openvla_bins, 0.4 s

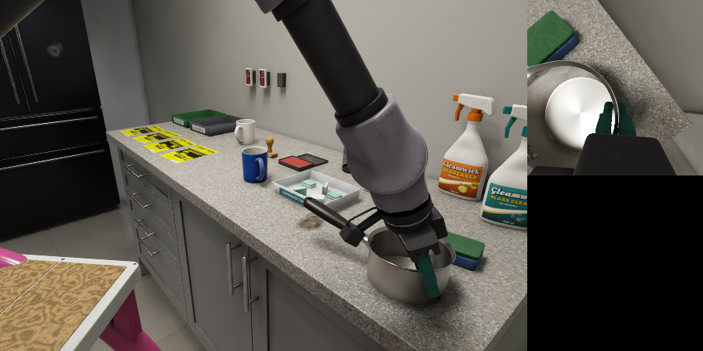R 260 172 516, 42 81 41, -1 46 -89, 8. Camera 395, -2 -93 -37

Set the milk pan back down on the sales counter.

128 128 128 128 128 129 139
